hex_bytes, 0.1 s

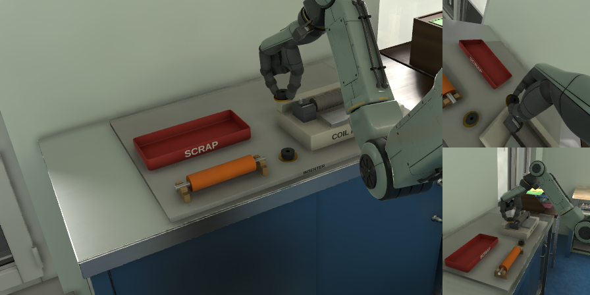R 85 512 1052, 0 100 0, -70 0 71, 11, tips 19 35 148, 21 76 150, 8 54 76, -13 51 67. Camera 644, -5 52 85, 100 9 0

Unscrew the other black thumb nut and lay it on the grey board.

87881B8628018018CDFFF800800800800800800800800800800800800
